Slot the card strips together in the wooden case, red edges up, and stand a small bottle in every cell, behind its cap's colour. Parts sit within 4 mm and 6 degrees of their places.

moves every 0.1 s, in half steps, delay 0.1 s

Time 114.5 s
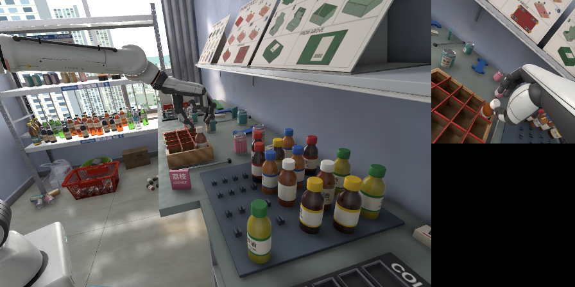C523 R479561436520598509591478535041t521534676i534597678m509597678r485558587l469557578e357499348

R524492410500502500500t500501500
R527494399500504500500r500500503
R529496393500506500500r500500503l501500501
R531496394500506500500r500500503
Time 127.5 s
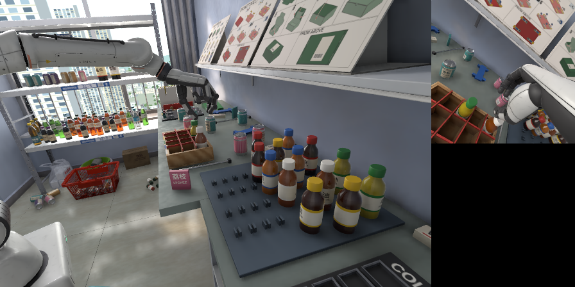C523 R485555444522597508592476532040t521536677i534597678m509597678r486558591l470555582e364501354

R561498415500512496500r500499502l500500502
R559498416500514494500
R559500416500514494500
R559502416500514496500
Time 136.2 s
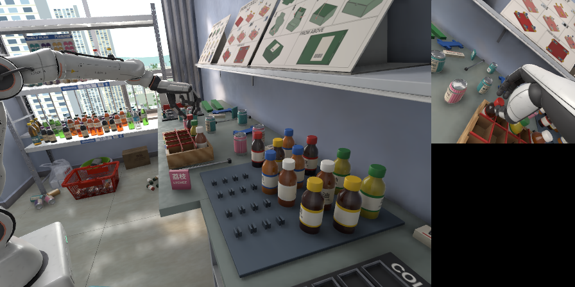C523 R463563488527596512589471534034t521537676i534591677m509594678r486560581l469559573e368506373

R510466476t500498500r500498505l501498504
R524466453t500502500r500498509l501498507
R537468431r500499507l501499506
R547472413r500499506l501499505
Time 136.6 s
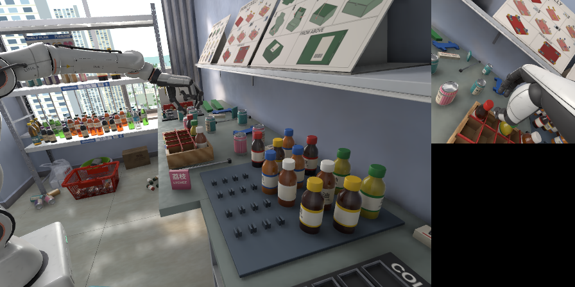C523 R468557479527596512589471534041t521535676i533597677m509597678r486557591l470556582e367504368

R552478407499502502500
R553486403499504502500l500500501
R553492403499504502500
R553496403499504502500
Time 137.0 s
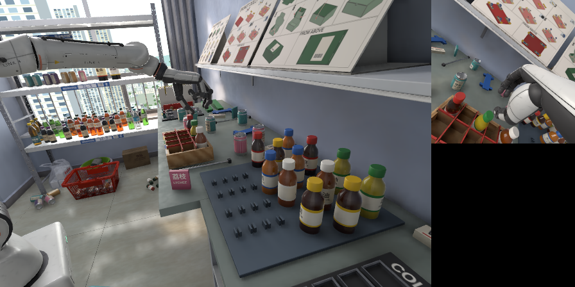C523 R480554459526596512590472533040t521535676i533597677m509598678r486557593l470555584e365501359

R555498404497504501500
R554502406497504501500
R552500405
R552502405499504502500
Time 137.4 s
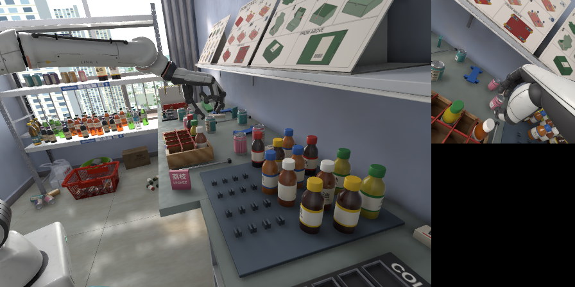C523 R492554438525596510591473532040t521535676i533597677m509598678r486557594l470555584e365501353

R555502404497506501500
R555502404497506501500
R552500405
R552502405498504499500
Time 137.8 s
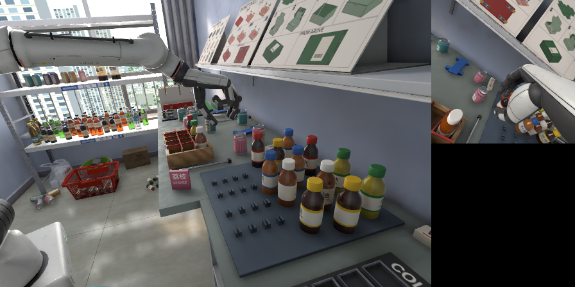C523 R504555418524597509592475529040t521535676i533597677m509598678r486557594l470555584e367501351

R552504405498506499500
R554504406
R554502406497504501500
R555502404
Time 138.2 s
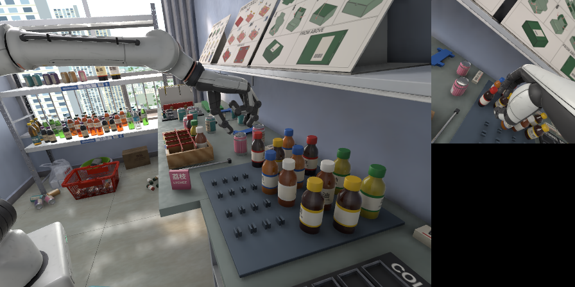C523 R516556397523597507593476527040t521535676i533597677m509598678r486557594l470555584e372502349

R552502407
R549502414
R547502424501502498500
R536510444
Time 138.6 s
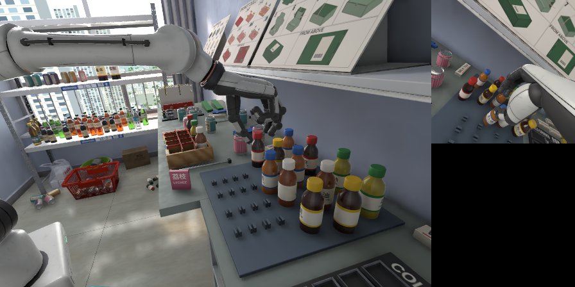C523 R527557379523597507594476526040t521535676i533597677m509598678r486557594l470555584e381504346

R523514466
R509508484
R500500496498502499500
hold
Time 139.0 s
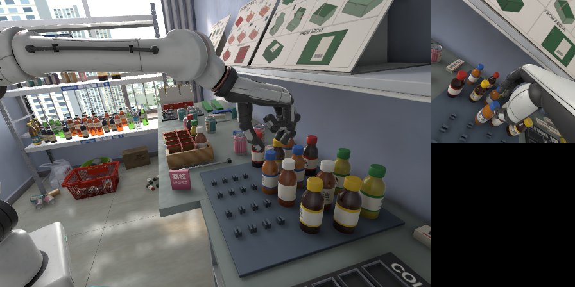C523 R531559374523597507594476525040t521535676i533597677m509598678r486557594l470555584e383505345

hold
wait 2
R497498501
R497498503
hold
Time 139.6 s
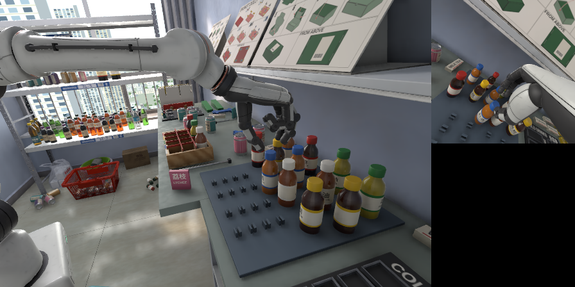C523 R531559374523597506594476525040t521535676i533597677m509598678r486557594l470555584e383505345

R497498501
hold
hold
R498524499t500505500i500497501m500495500
R499548497
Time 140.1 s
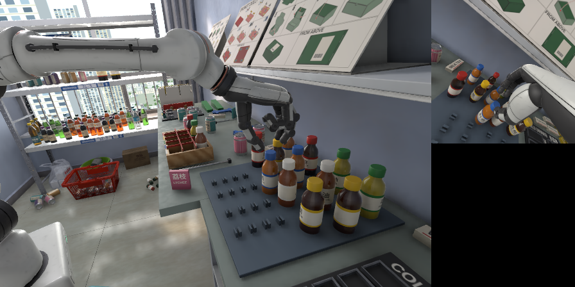C523 R530561374523597506594476525038t521537676i533596678m509596678r486557594l470555584e383505345

R499556497t500504500i500496500m500495500
R499542497t500504500i500494500m500495500
R496522498i500494500m500495500
Rt500504500i500494500m500495500
